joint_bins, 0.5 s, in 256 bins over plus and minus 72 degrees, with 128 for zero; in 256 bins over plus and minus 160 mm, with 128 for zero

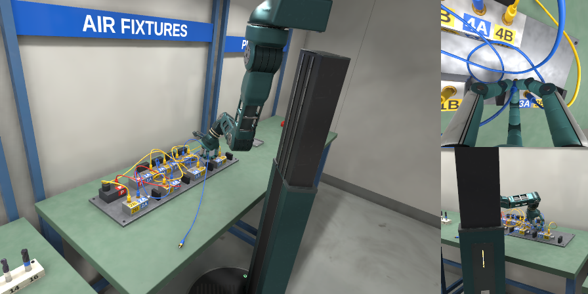R joints 82 9 86 34 -93 60, 197 -396 74, 3 -37 -93, -83 -53 18, 6, tips 0 -12 151, 10 6 151, -9 5 150. Torso joints 832. Base. Camera 278 910 730, -10 -91 -41, -99 6 12

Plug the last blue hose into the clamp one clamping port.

133 131 145 145 107 178 29 127 131 126 127 126 127 130 124 124 128 128 128 128
